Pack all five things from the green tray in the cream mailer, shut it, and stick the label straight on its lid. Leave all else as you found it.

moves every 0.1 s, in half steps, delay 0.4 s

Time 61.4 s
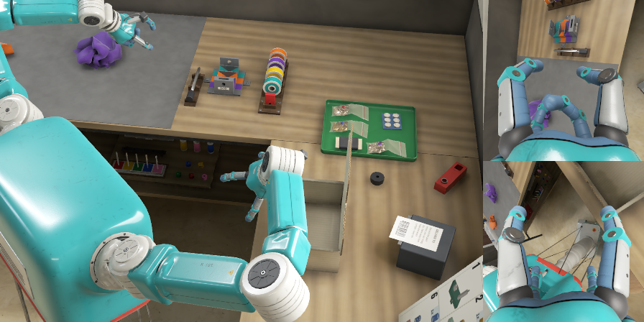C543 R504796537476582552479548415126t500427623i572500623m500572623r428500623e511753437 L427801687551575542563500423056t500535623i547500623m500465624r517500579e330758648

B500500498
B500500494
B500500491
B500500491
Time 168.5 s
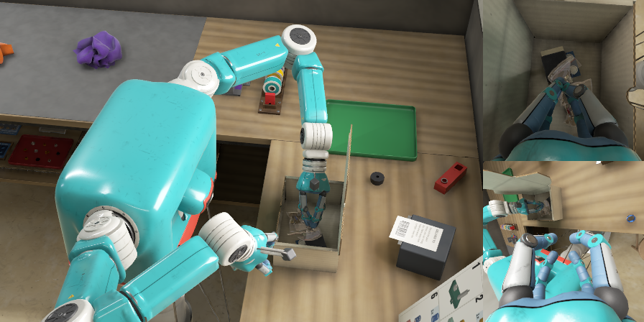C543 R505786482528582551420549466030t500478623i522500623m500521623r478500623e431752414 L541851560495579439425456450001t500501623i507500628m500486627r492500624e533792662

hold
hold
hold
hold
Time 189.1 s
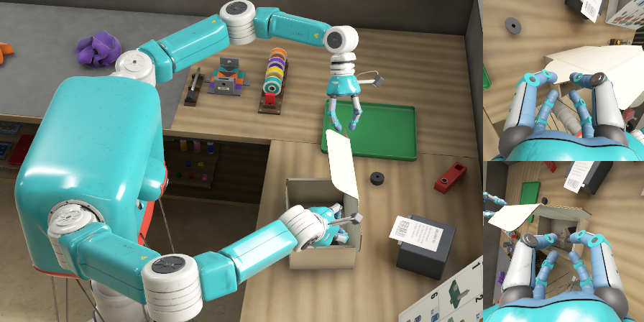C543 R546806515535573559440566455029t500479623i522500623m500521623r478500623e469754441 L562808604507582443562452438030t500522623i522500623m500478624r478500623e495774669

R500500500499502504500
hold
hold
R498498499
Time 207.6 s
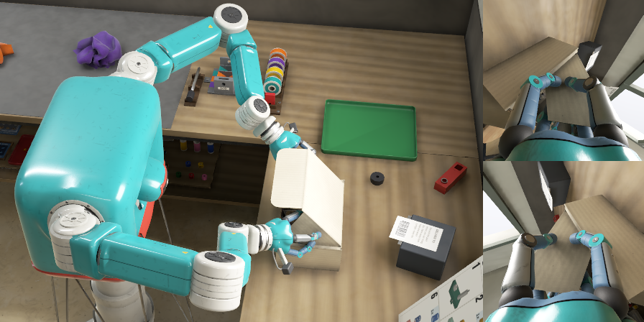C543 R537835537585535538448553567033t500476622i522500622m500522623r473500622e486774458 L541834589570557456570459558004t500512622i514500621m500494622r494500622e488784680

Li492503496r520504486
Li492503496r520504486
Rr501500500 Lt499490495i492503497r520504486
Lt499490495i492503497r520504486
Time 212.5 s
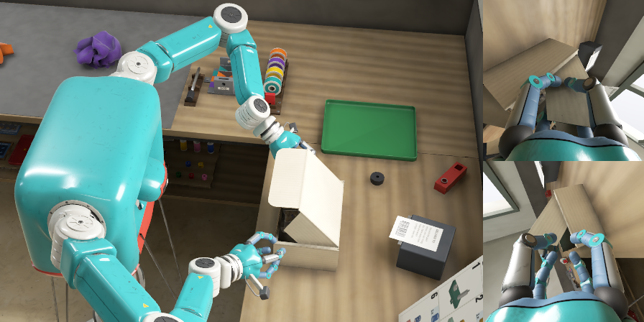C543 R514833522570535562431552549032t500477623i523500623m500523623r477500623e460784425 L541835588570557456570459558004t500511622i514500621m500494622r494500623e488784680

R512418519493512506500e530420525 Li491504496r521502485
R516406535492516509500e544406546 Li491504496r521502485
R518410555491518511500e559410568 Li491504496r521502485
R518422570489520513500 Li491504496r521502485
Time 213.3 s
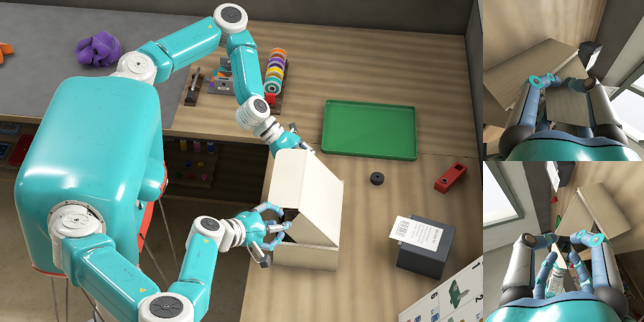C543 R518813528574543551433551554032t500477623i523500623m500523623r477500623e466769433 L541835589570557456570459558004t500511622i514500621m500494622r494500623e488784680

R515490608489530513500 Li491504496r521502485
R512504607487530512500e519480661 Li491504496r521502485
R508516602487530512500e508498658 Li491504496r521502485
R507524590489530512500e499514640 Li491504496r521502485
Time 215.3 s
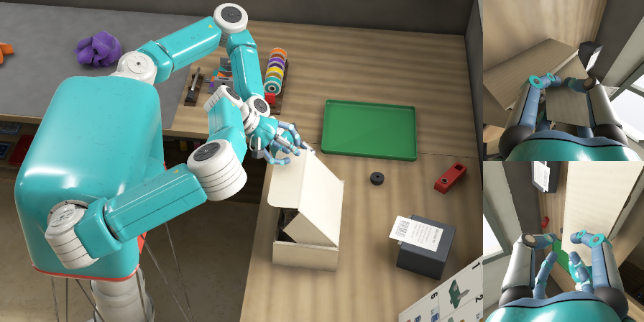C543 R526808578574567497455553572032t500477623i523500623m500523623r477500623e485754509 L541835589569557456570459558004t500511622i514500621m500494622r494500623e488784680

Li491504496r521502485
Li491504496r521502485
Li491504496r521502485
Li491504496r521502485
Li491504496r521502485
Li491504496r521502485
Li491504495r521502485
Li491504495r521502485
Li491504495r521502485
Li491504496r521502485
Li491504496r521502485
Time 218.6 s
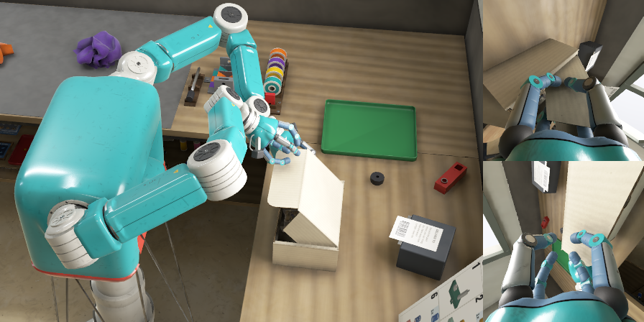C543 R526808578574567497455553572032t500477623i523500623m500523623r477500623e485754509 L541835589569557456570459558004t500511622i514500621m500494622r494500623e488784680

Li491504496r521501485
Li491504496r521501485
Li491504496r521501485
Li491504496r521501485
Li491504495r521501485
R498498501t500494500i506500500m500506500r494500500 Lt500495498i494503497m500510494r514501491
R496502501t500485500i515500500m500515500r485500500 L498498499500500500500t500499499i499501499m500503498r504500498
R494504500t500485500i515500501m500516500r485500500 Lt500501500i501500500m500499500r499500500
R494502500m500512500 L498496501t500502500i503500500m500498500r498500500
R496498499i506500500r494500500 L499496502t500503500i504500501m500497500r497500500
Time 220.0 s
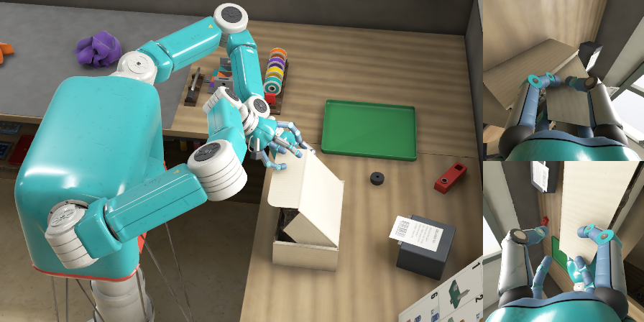C543 R526809578574567497455553572063t500462623i536500623m500538623r463500623e485754509 L541835589569557456570459558009t500514623i516500621m500491623r491500623e488784680

R502494499i503500500 L500496506r494500501
R502494499 Lr501500501
Lr504500501
Ri501500500 Lr504500500
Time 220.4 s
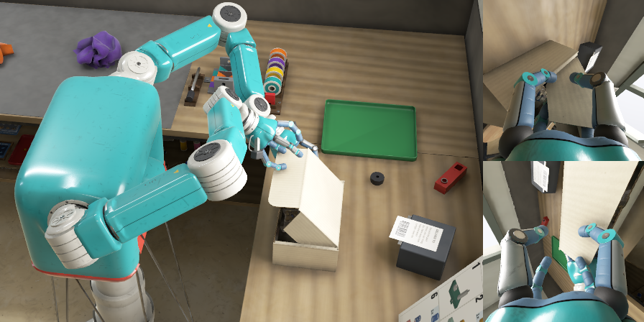C543 R526808578574567497455553572064t500462623i538500623m500539623r462500623e485754509 L541835590569557456570459558029t500523623i524500622m500480623r476500622e487784681

Ri499500500 Lr504500500
hold
Lr503500500
hold
hold
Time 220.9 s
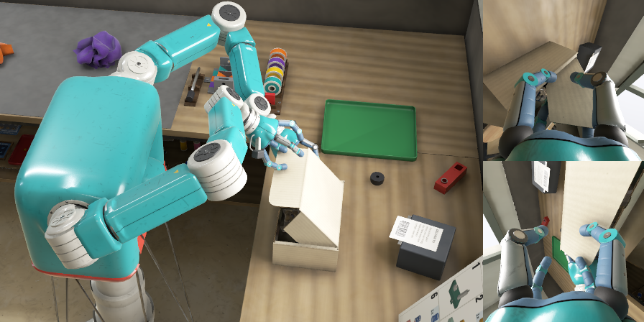C543 R527808578574567497455553572064t500462623i539500623m500539623r462500623e485754509 L541834590569557456570459558032t500523623i523500623m500478623r477500623e487784681

hold
hold
hold
hold
Lr501500500
Lr499500500
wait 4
Lr501500500
hold
hold
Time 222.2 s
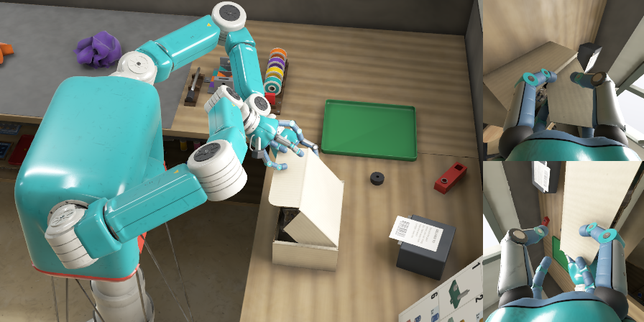C543 R527808578574567497455553572064t500462623i539500623m500539623r462500623e485754509 L541834590569557456570459558032t500523623i523500623m500478623r477500623e487784681

hold
hold
hold
hold
hold
Lr501500499
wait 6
Lr500500501
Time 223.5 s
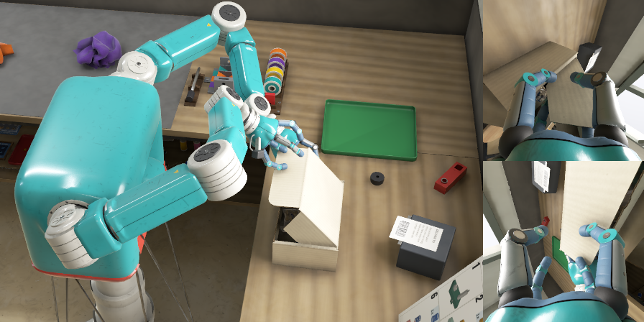C543 R527808578574567497455553572064t500462623i539500623m500539623r462500623e485754509 L541834590569557456570459558032t500523623i523500623m500478623r478500623e487784681

hold
hold
hold
hold
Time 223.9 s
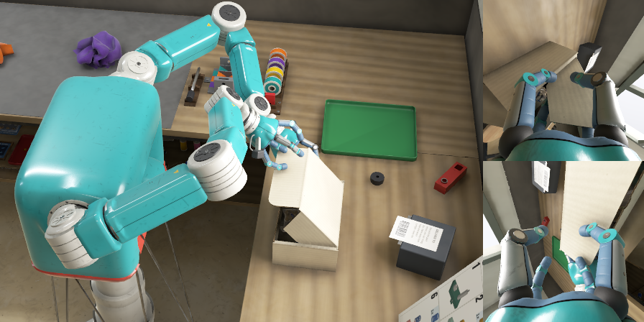C543 R527808578574567497455553572064t500462623i539500623m500539623r462500623e485754509 L541834590569557456570459558032t500523623i523500623m500478623r477500623e487784681

hold
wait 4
Lr501500499
hold
hold
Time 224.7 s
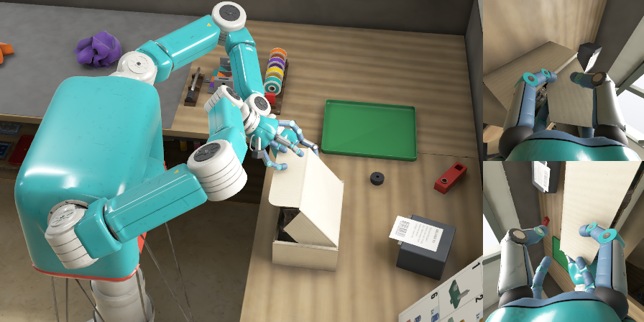C543 R527808578574567497455553572064t500462623i539500623m500539623r462500623e485754509 L541834590569557456570459558032t500523623i523500623m500478623r477500624e487784681

hold
L480498504
L460498507500502500500
L446496509500508500500e474510526
L443492512500510500500e468506532
L442490517500512500500e459506539
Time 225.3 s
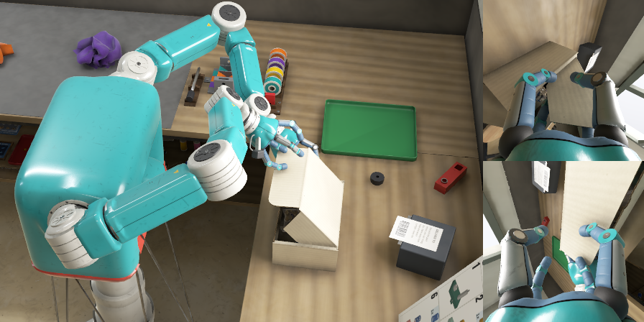C543 R527808578574567497455553572064t500462623i539500623m500539623r462500623e485754509 L540835591569557456570459558032t500523623i523500623m500478623r478500623e486784682

L448488521500516500500
Ri501500501 L469492538500524500500
L492494552500532500500e431442543
L507500552500536500500
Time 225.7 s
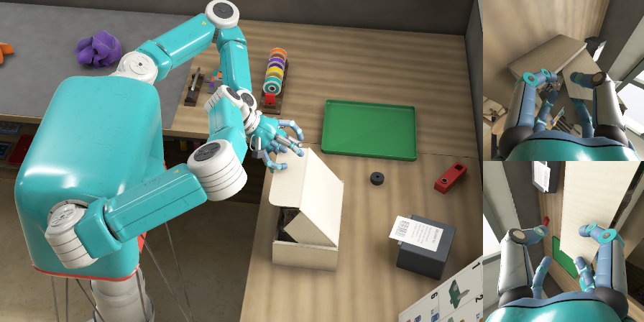C543 R527808578574567497455553572064t500462623i538500623m500539623r462500623e485754509 L528834593566557452574459553032t500523623i523500623m500478623r478500623e480785688

L513498538499538496500
L516500518498532494500
Ri501500500 L518500503498526494500
L515502496500524494500
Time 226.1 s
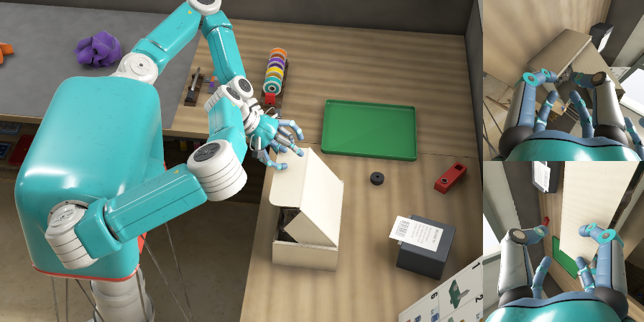C543 R526807578575567497455553572064t500462623i539500623m500539623r462500623e485754509 L525833602555557439584458536032t500523623i523500623m500478623r478500623e467776696

L519500493502526493500
L519502493502530493500e550438444
L521504494502534491500e549458444
L519510493502536493500
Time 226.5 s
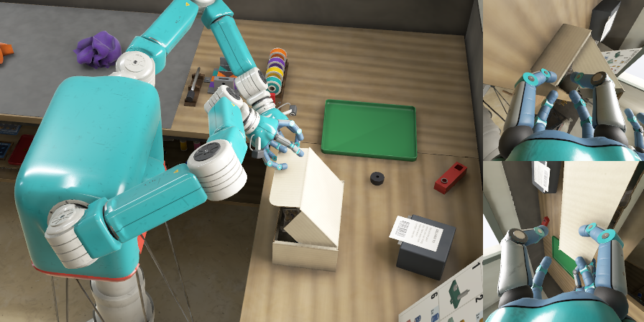C543 R527808578574567497455553572064t500462623i538500623m500539623r462500623e485754509 L528834604543555428587455518032t500523623i523500623m500478623r478500623e469767693

L523506491502536491500
Ri501500499 L522504490500536492500
L522506490500538492500
L522508490502538491500
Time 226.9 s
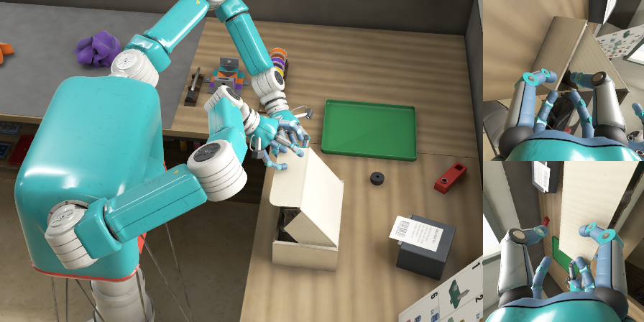C543 R527808578574567497455553572064t500462623i539500623m500539623r462500623e485754509 L533835602528553420586450496032t500523623i523500623m500478623r478500623e480757680

Ri501500500 L524506489502536491500
L524504489500536492500
Ri501500501 L520502490500532492500
L514500490500524494500
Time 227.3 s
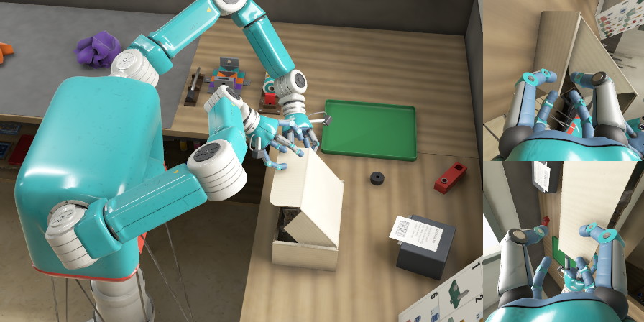C543 R527808578574567497455553572064t500462623i539500623m500539623r462500623e485754509 L537837600510553416580445476032t500523623i523500623m500478623r478500623e487756673

L506496492499514496500
L501496496499506498500
hold
hold
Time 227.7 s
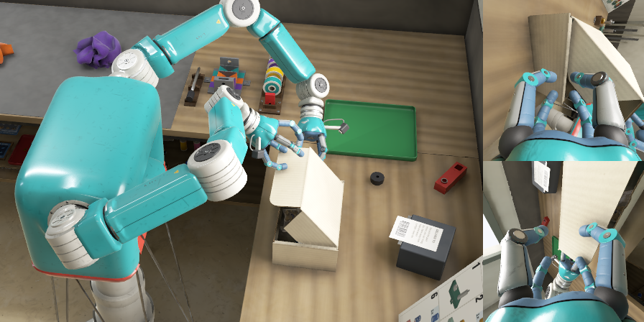C543 R527808578574567497455553572064t500462623i539500623m500539623r462500623e485754509 L542838597491553416567441455032t500523623i523500623m500478623r478500623e496761661

hold
L502508491
R498500501 L505518482
R504512501 L504522484
R510528499 L502520491500500500500
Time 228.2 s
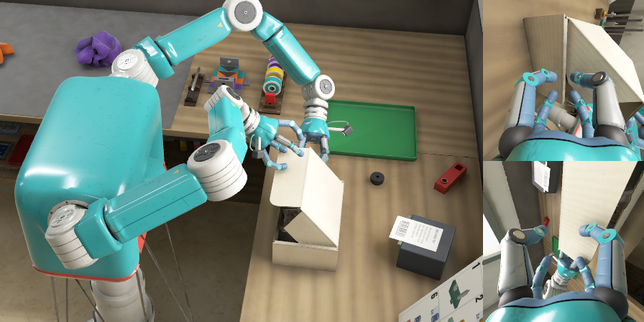C543 R527808578574567497455553572064t500462623i539500623m500539623r462500623e485754509 L542838597489553416565440454032t500523623i523500623m500478623r478500623e497762660

R512536499 L499520496
R512538499 L498516499r500500501
R508538500 L496516499
R506540500
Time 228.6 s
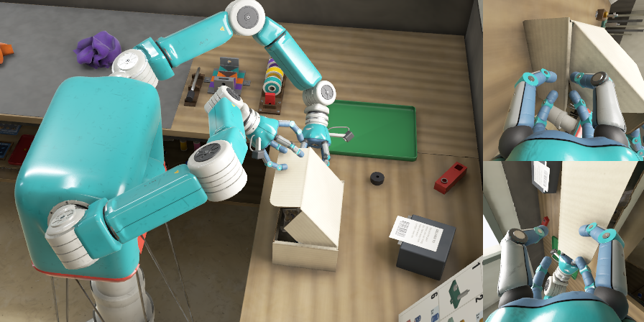C543 R527810578574567497455553572064t500461623i539500623m500539623r462500623e486756509 L543842594489553416565440454032t500523623i523500623m500478623r478500623e499765658

R504542501i501500501 Lt500497499i495500498m500505498r506500498
R504542499 Lt500495498i492500497m500508497r509500497
R504546499i501500501
R503546497
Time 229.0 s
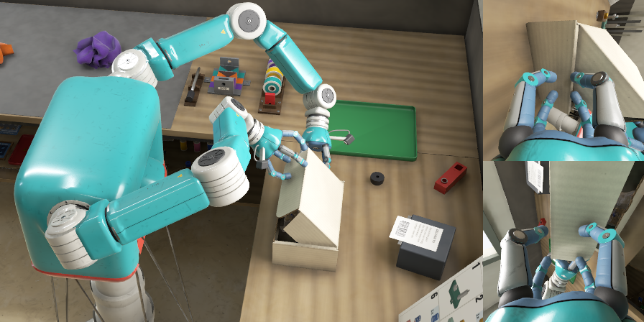C543 R529818578574567497455553572064t500461623i538500623m500539623r462500623e487761510 L543843594489552415566439455032t500523623i523500623m500478623r475500623e499767658

R503548495499504502500r498500503
R503542497i499500500r496500503
R505526496r495500504
Rr494500503
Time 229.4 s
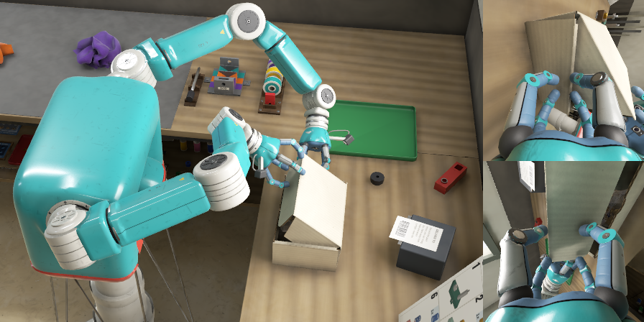C543 R527825579575566499455552572064t500461623i540500624m500539623r464500621e488765511 L543843594490552415566439455023t500521622i516500620m500484620r477500622e500767658

Ri498500499r493500503
R512502497r492500503
Ri498500499r491500503
Ri498500500
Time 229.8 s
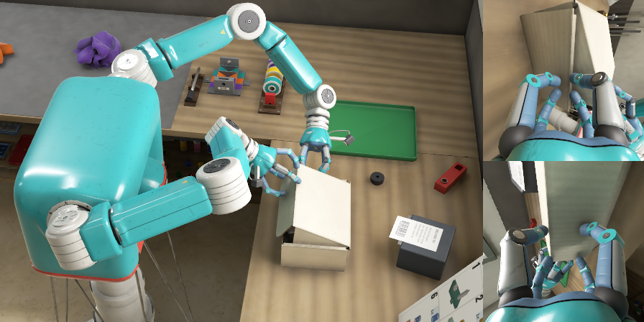C543 R526831579575566498455552572064t500461623i540500624m500539623r465500622e488768513 L543843593490552415566439455022t500521622i515500620m500486620r477500622e500767658

Ri498500500r490500503
Ri498500500r489500502
Rr488500502
Ri498500500r487500502
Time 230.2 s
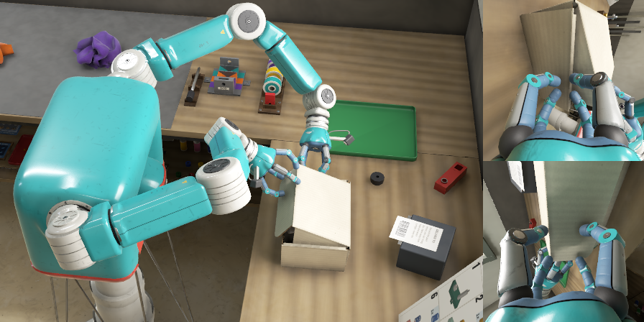C543 R525831579575566498455552572064t500461623i540500623m500539623r465500623e488768513 L543843593490552415566439455022t500521622i515500620m500486620r477500622e500767658

R512502497
R505496494504510501500i498500500r486500502
R500490494509514502500i498500500r486500502
R501488496507510504500r497500500 L495514504
R505486496502504508500t500502500i497500500m500498500r499500499 L495512504
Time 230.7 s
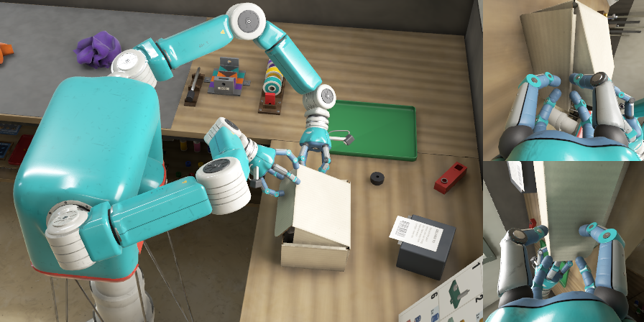C543 R525832578575566498455552572064t500461623i539500623m500539623r464500623e488768513 L543843593490552415566439455022t500521622i515500620m500486620r477500622e500767658

R512484499499500511500t500508498i490500498m500489498r511500497 L495510504
R518480497498498513500t500514496i481500495m500479495r521500495
R520478496499496511500t500498500i503500500m500502500r506500499 L495508504
R520480496498496507500i508500502
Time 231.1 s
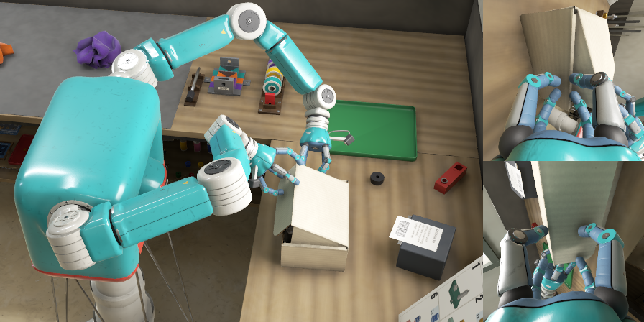C543 R525830577572569496459548578064t500461623i537500623m500539623r454500624e489768511 L543843593489552415566439455022t500521621i515500620m500486620r477500622e499766658

R516484499t500490502i514500503
R514488498499500502500t500496501i513500503m500507501r497500501
Ri510500502
hold
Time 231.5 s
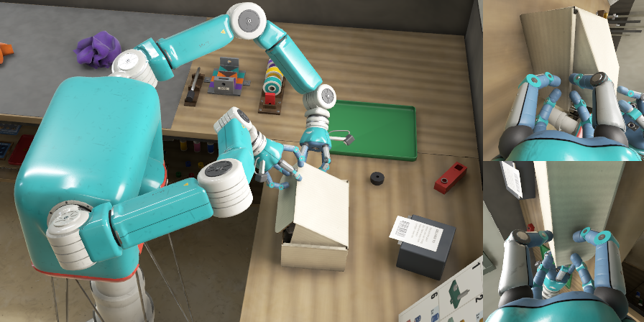C543 R529826577567574497453545576053t500465622i531500621m500532622r464500622e489766509 L543843593489552415566440455021t500520621i515500620m500486620r477500622e499766658

hold
R503496497
R503494497499500496500i502500501
R506494498498500494500i501500500
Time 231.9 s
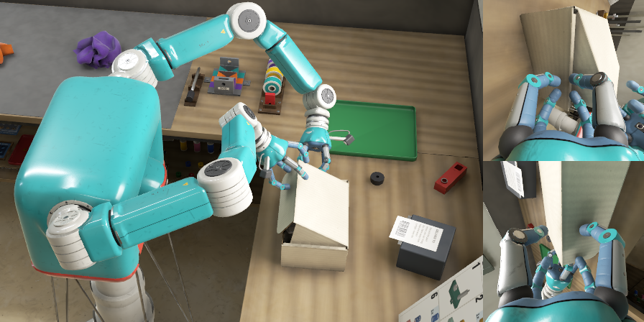C543 R530825577565576496453545576064t500461623i542500624m500538623r461500623e489766509 L543843593489552415566440455021t500520621i515500620m500486620r478500622e499766658

R510498497500500492500i499500500
R512500497500500492500i497500500
R512502499500498492500i496500500
R512504499500498492500i495500500
R510504499500500492500i494500500
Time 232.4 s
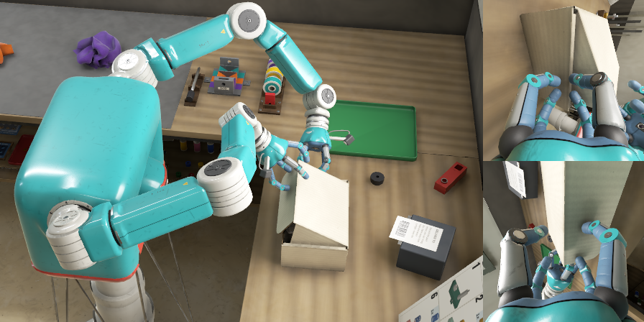C543 R530824577567574496454546576064t500461623i545500624m500538623r461500623e489766509 L543843593489552415566440455021t500520621i515500620m500486620r478500622e499766658

R508504500i492500500
R506502500499500496500i492500499
Ri492500499
Ri491500499m500500501
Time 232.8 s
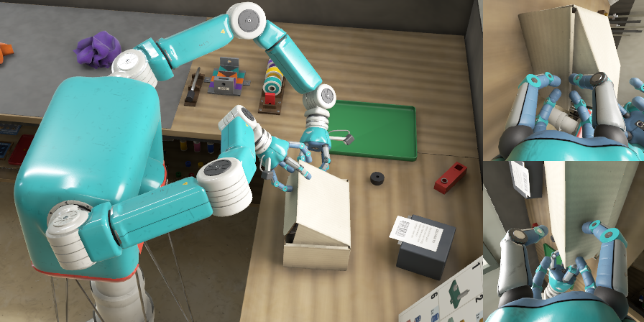C543 R532824576571571496456548575064t500461623i544500624m500539623r461500623e489766509 L543843593490552415566440455021t500520621i515500620m500486620r478500622e499766658

Ri491500499m500500501
hold
Ri493500499 Lm500500501
hold
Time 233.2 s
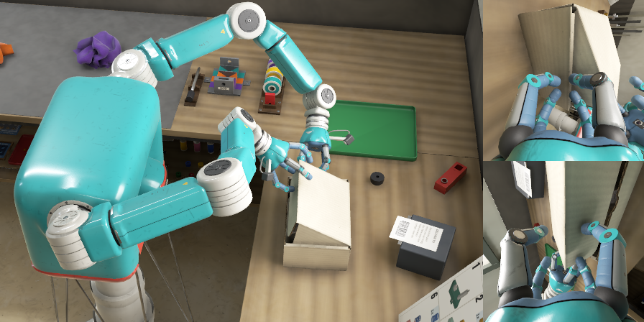C543 R532825576571570496456549575064t500461623i542500623m500539623r461500623e489766510 L543843593489552415566440455021t500520621i515500620m500486620r478500622e499766658

Ri493500500 Li500500501r505500499
Ri494500500 Lt500499500i501500501m500499500
Lr504500499
Ri496500500 Lt500500501i502500500m500498500r503500499
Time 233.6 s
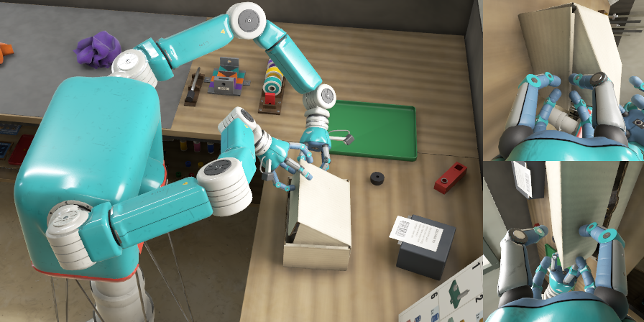C543 R532825576571570496457549575064t500461623i539500623m500539624r461500623e489766510 L543843593489552415566440455021t500520621i515500620m500485620r478500622e499766658

Lt500501501i503500501m500497501r502500500
Li503500501m500497501r501500500
Ri497500501 Lt500502500i503500501m500497501
Li503500501m500497501r500500501
Ri498500501 Lt500502500
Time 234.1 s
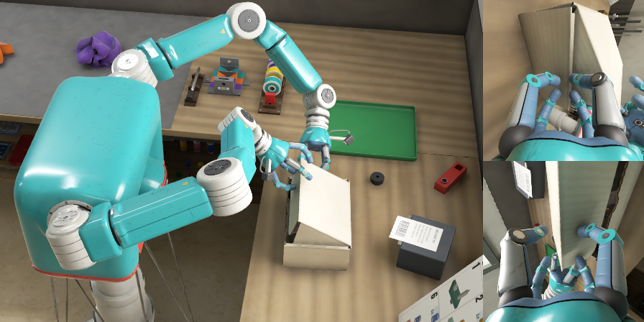C543 R532825576572570495457549575064t500461623i537500623m500539624r461500623e489766510 L543843594490552415565439455024t500520622i517500621m500483621r477500622e499766658

Lt500499500i499500500m500501500r504500499
Rm500500499 Lt500496499i495500498m500505498r507500498
Ri499500500
hold
hold
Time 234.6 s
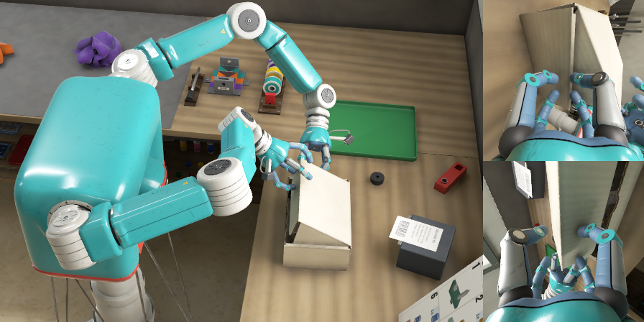C543 R532825576572570495457549575064t500461623i537500623m500539624r461500623e489766510 L543843594490552415566440455028t500522622i520500622m500481622r476500623e499766658

hold
Ri500500501
Lt500499500i502500501m500498501r504500499
R502504499499496498500 Li503500501m500497501r503500499
R499510498499494498500i501500500 Lt500501500i504500501m500496501r502500499
R499518496499494496500 Li504500501m500496501
R499522498 Li502500501m500498501r502500500
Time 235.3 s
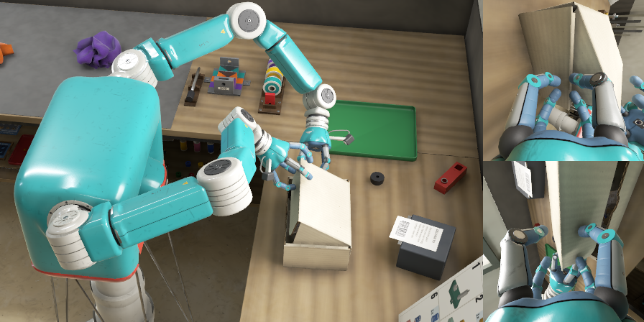C543 R532825577572570496457549575064t500461623i537500623m500539623r461500623e489766510 L543843594489552415566440455022t500521622i515500620m500485620r477500622e499766658

R498524501i502500501 Lt500498499i498500499m500502499r506500498
R496524501i502500501 Lt500497499i496500498m500504498r507500498
R496522501
R498518501 Li497500499m500503499
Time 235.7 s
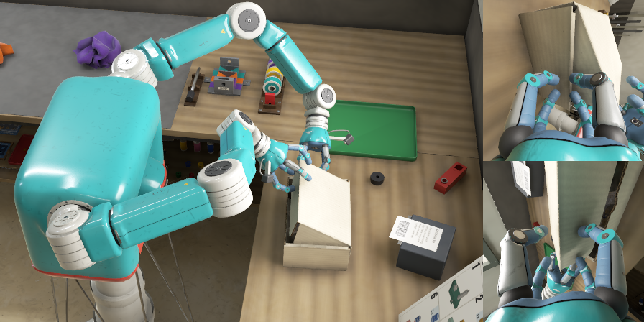C543 R532827576573569497455550574064t500461623i537500623m500539623r461500623e489768509 L543843594489552415565440455026t500521622i519500621m500482621r477500622e499766658

R499512498500500500500 Lm500501500
hold
hold
R502500499
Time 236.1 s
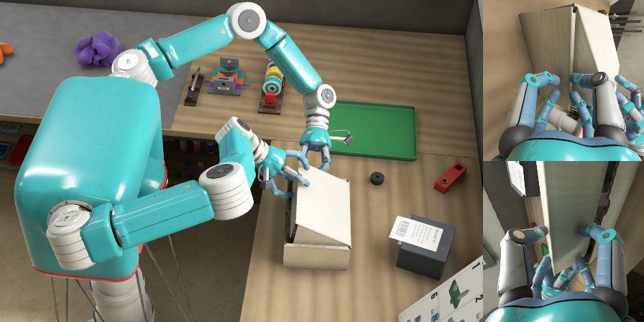C543 R531832577573569497455551574064t500461623i539500623m500539623r461500623e489770510 L543843594489552415566440455023t500521622i516500620m500485620r477500622e499766658

hold
R497498497499498504500
R492498494499496511500 L497504503
R487500491498496515500 L497498503
R483504490499498517500 L499494502500500500500
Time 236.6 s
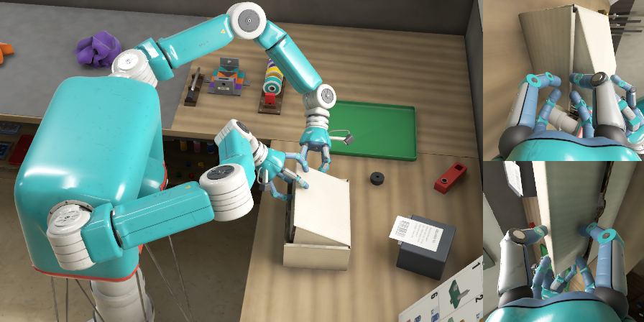C543 R531833576573569497455550574064t500461623i539500623m500539623r461500623e489771510 L543843594489552415565440455022t500521622i515500620m500485620r477500622e499766658

R481510491499498519500 L499486504
R481514493501500516500t500501499r503500499 L500478506t500504502i508500503m500492503r498500502
R485520492501500512500 L499472511
R487524491r504500499 L499472517i507500503
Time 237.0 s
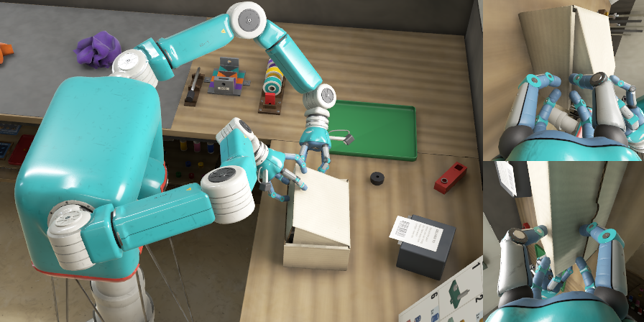C543 R528834575565576498449546572065t500461623i540500624m500539623r459500623e490770507 L543843594489552415566440454020t500519621i515500620m500485620r479500621e499766658

R491524490499500502500i499500500 L499474519
R493522491r504500499 L501480516
R494514493500500500500r505500500 L499488511
Rt500499501
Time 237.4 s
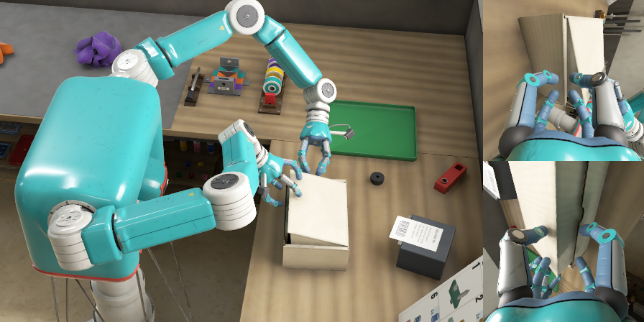C543 R525838573558581499445541572064t500462623i540500624m500539623r459500623e491773505 L543838596489552415566440455030t500522623i521500622m500479622r478500623e498762660

Rr505500500 L498496501
hold
hold
Rr506500500
